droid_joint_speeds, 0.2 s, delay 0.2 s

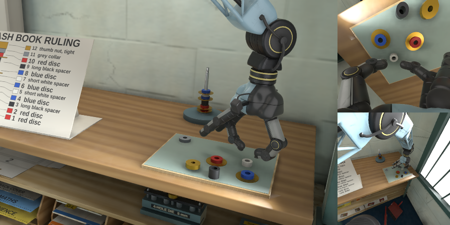R joints 59 66 22 69 -23 51 -117, 628 -601 44, 0 5 -100, 13 99 5, 30, tips 0 -27 158, 30 125 157, 0 26 160, -30 125 157. Torso joints 661. Base. Camera -73 -927 385, 73 61 -32, 65 -76 5

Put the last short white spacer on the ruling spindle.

[-0.01, 0.05, -0.02, 0.00, -0.01, -0.05, 0.01, 0.81, 0.000, 0.000, 0.000, 0.000, 0.000, 0.000, 0.000, 0.000, 0.000, 0.000, 0.000, 0.000, 0.000, 0.000, 0.000, 0.00]
